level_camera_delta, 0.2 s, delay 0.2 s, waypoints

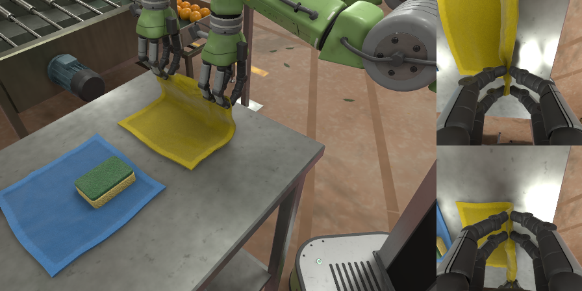R -143 416 697, -4 100 -5, 65 7 76, 0, tips 18 -7 147, 18 8 147, -18 7 147, -18 -9 147. L 1 417 580, -5 100 -5, 66 7 75, 0, tips 18 5 147, 18 -11 147, -18 -9 147, -18 7 147. Camera 1358, -2 69 72, 100 2 0

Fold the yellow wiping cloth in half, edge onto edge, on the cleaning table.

R453524442500504500500t500525484i500464476m500465476r500537476 L455524444500504500499t500475484i500536477m500537476r500464475
